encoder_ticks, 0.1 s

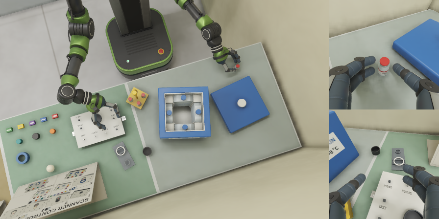R joints 22 15 91 65 -96 40, 667 -272 150, 77 28 -58, 35 -94 0, 69, tips 0 -44 146, 12 43 147, -12 42 147. L joints 19 -8 103 18 -32 94, 558 429 53, 49 66 -57, 80 -60 0, 32, tips 0 25 146, 12 -24 146, -12 -24 147. Torso joints 607. Base. Camera 858 -70 1350, -14 5 -99, 30 96 1
2304,2223,3087,2782,956,2505,69,0,-44,146,12,43,147,-12,42,147,2259,1953,3220,2258,1678,3114,32,0,25,146,12,-24,146,-12,-24,147,607,0,0,2048

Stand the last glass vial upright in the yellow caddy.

2304,2223,3087,2782,956,2505,69,0,-44,146,12,43,146,-12,43,147,2270,1966,3184,2290,1697,3078,23,0,20,146,12,-20,146,-12,-19,147,607,0,0,2048
